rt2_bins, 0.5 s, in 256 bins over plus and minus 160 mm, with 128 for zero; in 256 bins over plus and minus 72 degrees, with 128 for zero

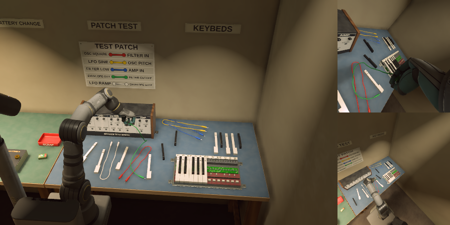R 462 -155 269, -4 0 -100, 17 -99 -1, 0, tips 10 43 89, 19 25 81, 5 38 52. Base. Camera -768 -441 1244, 81 6 -58, 7 -100 0

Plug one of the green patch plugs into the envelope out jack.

0 158 116 40 128 126 118 254 128 128 128 128 128 128 128 128 128 128 128 128
